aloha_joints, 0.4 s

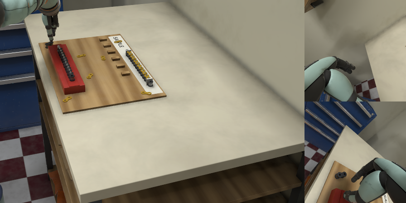R joints 14 83 -17 123 98 -56 5, 408 -300 892, 0 -1 -100, 69 73 0, 13, tips 12 21 105, 13 57 106, 5 36 61. L joints 131 36 -82 95 121 -102 119, 466 -56 1175, 0 0 -100, -100 0 0, 81, tips 13 10 103, 18 -89 104, 3 -90 105. Torso joints 227. Camera -212 -1378 1426, 59 60 -54, 73 -69 4
[2.294, 0.634, -1.438, 1.654, 2.103, -1.783, 2.081, 1.00, 0.013, 0.010, 0.103, 0.018, -0.089, 0.104, 0.003, -0.090, 0.105, 0.251, 1.453, -0.291, 2.152, 1.717, -0.978, 0.093, 0.16, 0.012, 0.021, 0.105, 0.013, 0.057, 0.106, 0.005, 0.036, 0.061, 0.227]

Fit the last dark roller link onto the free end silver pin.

[2.295, 0.635, -1.438, 1.656, 2.104, -1.783, 2.082, 1.00, 0.013, 0.010, 0.103, 0.018, -0.089, 0.104, 0.003, -0.090, 0.105, 0.511, 1.254, -0.452, 1.940, 2.125, -1.341, -0.486, 0.16, 0.012, 0.021, 0.104, 0.012, 0.057, 0.105, 0.005, 0.037, 0.062, 0.227]
